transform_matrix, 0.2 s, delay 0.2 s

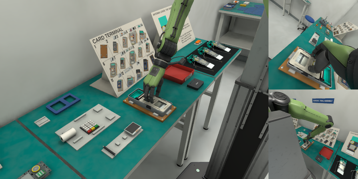R 193 -369 880, 0 0 -100, 99 10 0, 36, tips 15 21 124, 24 72 125, 6 72 125, -10 40 66. Base. Camera 791 92 1443, -59 -57 -57, -70 71 0
matrix: -0.104 0.995 0.003 0.193 0.995 0.104 0.001 -0.369 0.001 0.003 -1.000 0.880; gripper: 0.036; thumb: 0.015 0.021 0.124; index: 0.024 0.072 0.125; middle: 0.006 0.072 0.125; ring: -0.010 0.040 0.066
base: 0.000 0.000 0.000

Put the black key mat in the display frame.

matrix: -0.104 0.995 0.004 0.192 0.995 0.104 0.001 -0.369 0.000 0.004 -1.000 0.889; gripper: 0.035
